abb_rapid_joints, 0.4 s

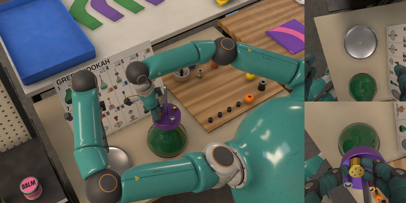R joints 142 1 -79 48 -69 106 -75, 416 187 214, -9 -21 -97, 89 -46 1, 18, tips 0 -18 145, 12 17 147, -12 18 146. L joints 131 103 -81 103 -70 103 10, 453 405 273, 1 0 -100, 93 -36 0, 126, tips 0 75 145, 12 -74 147, -12 -74 147. Torso joints 349. Base. Camera -228 661 1231, 53 -37 -76, -63 -78 -5
T_ROB_R: MoveAbsJ [141.9,1.0,-79.2,48.2,-69.1,105.8,-74.6], vmax, fine, tool0;
T_ROB_R: g_MoveTo 18.2;
T_ROB_R: Set_thumb [0.0,-17.6,145.4];
T_ROB_R: Set_index [11.5,16.8,146.7];
T_ROB_R: Set_middle [-11.5,18.5,146.3];
T_ROB_L: MoveAbsJ [131.3,103.1,-81.3,103.1,-70.5,103.1,9.8], vmax, fine, tool0;
T_ROB_L: g_MoveTo 126.1;
T_ROB_L: Set_thumb [0.0,75.1,145.4];
T_ROB_L: Set_index [11.5,-74.0,146.6];
T_ROB_L: Set_middle [-11.5,-74.0,146.6];
Set_torso [348.6];
Set_base [0.0,0.0,0.0];

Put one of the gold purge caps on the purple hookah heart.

T_ROB_R: MoveAbsJ [141.0,2.0,-79.1,47.0,-66.2,104.9,-56.9], vmax, fine, tool0;
T_ROB_R: g_MoveTo 3.6;
T_ROB_R: Set_thumb [0.0,-9.8,142.7];
T_ROB_R: Set_index [11.5,10.8,144.8];
T_ROB_R: Set_middle [-11.5,11.9,144.5];
Set_base [-0.1,0.1,0.0];
